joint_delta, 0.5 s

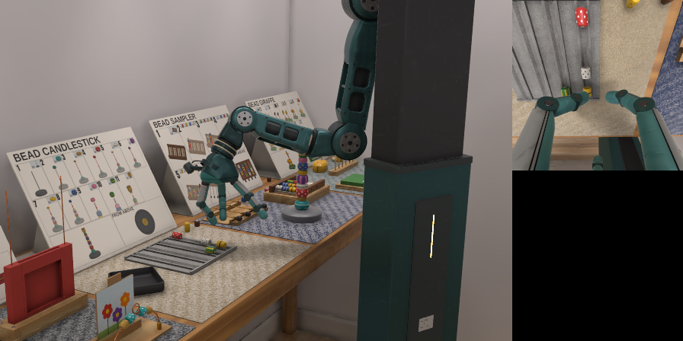R joints -64 0 108 18 -75 156, 201 328 77, -5 -4 -100, -2 -100 4, 91, tips 0 -24 152, 20 12 153, -100 58 134. Torso joints 769. Base. Camera -1174 1095 560, 83 -52 -23, -53 -85 1

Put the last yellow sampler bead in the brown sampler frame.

R444490449477577536499t500500500i500500500m500500500 B500500500
